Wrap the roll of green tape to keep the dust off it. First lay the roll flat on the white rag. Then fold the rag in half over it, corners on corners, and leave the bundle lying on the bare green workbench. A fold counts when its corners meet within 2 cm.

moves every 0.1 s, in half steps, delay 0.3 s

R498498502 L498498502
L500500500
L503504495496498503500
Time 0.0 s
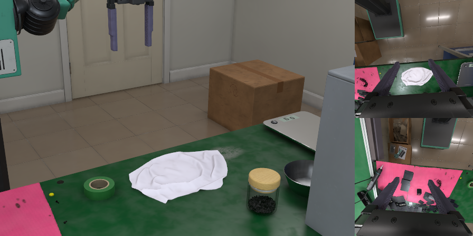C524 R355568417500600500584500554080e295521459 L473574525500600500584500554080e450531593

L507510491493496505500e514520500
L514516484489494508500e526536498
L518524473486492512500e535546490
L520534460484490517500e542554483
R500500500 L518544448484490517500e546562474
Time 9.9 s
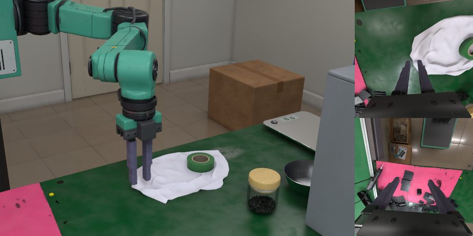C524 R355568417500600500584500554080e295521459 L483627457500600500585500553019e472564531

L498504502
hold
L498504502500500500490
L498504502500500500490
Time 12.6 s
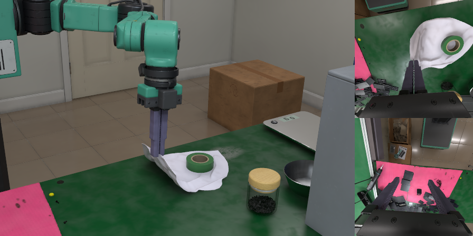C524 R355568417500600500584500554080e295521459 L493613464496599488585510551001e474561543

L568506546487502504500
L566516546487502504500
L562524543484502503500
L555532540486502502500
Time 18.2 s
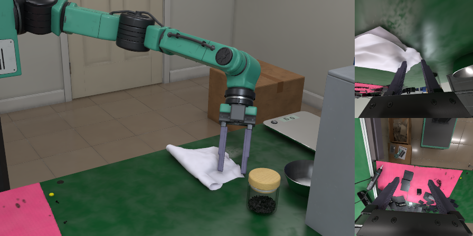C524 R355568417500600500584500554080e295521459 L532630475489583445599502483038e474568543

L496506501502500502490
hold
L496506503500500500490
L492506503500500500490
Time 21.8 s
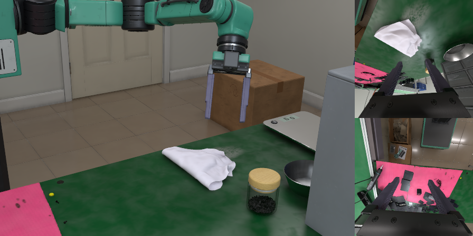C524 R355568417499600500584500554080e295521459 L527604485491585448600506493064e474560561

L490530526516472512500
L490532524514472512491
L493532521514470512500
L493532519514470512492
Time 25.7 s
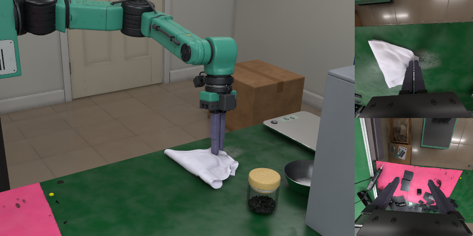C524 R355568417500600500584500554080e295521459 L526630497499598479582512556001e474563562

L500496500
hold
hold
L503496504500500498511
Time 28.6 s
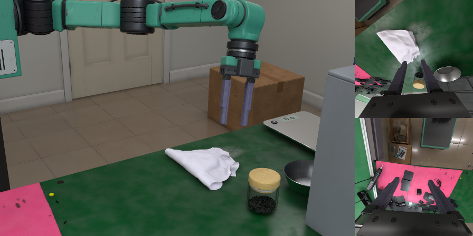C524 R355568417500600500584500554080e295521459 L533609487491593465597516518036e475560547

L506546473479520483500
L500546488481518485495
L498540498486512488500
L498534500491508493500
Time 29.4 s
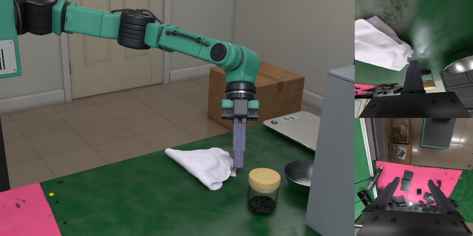C524 R355568417500600500584500554080e295521459 L535627473497583445599497490000e474568545

L486502502
L484502503
L484502503
L484500503
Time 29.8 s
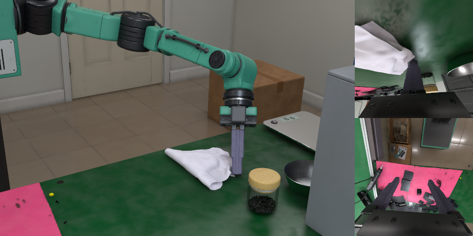C524 R355568417500600500584500554080e295521459 L534631473497583444599496490000e474569547

L492492501
L500480502502500502500
L504460501507496503500
L501448506513492504528
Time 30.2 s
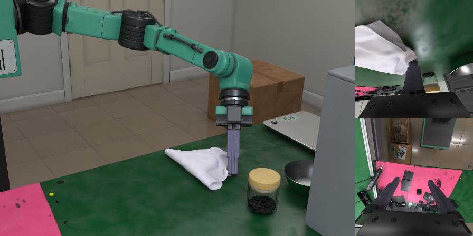C524 R355568417499600500584500554080e295521459 L532631473497583444599496490000e474569551

L497438521521486507500
L496432537526482510540
L496430551528482512540
L495434556528482512540
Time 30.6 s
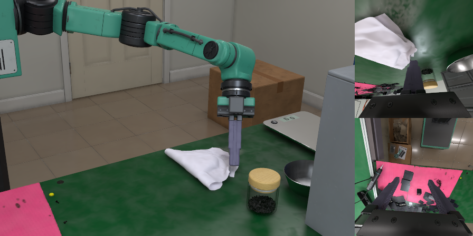C524 R355568417499600500584500554080e295521459 L533624474497585448600499493000e474567550

L496446547524484510540
L496460535519488507500
L495478519511494504500
hold
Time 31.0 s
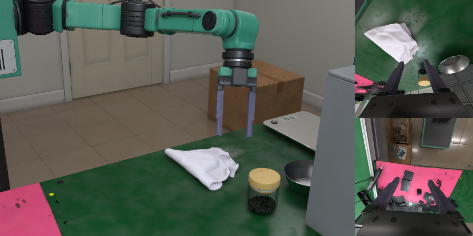C524 R355568417499600500584500554080e295521459 L533610483497594465600506506067e475561549

hold
hold
hold
hold
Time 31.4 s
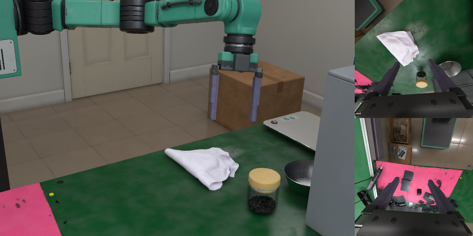C524 R355568417499600500584500554080e295521459 L532605488495596473599509513080e475558547

hold
L498498502
hold
hold
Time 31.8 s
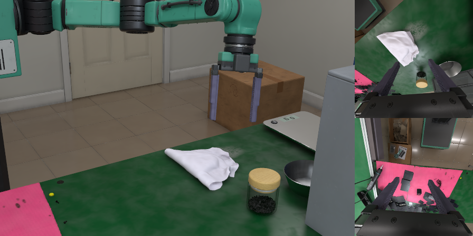C524 R355568417499600500584500554080e295521459 L532605488495596473599509513080e475558547

hold
hold
hold
hold
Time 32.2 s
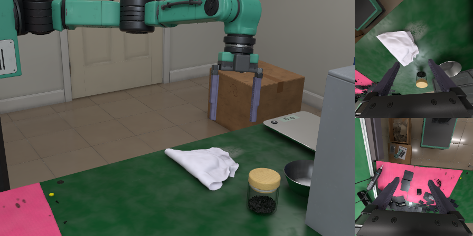C524 R355568417499600500584500554080e295521459 L532605488495596473599509513080e475558547

done
